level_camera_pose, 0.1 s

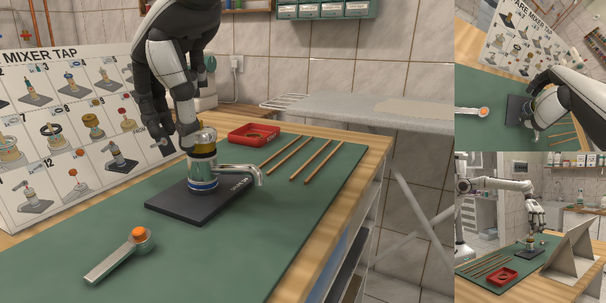R -83 142 467, 7 100 6, -55 -1 84, 62, tips 21 25 176, 34 108 178, 8 109 178, -14 57 93, -30 55 84. Camera 296, -1 35 94, 100 2 0
R479535367507600506445499584062t500500500i500500500m500500500r500500500l500500500

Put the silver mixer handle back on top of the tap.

R475541356508599509431499572063i499500500
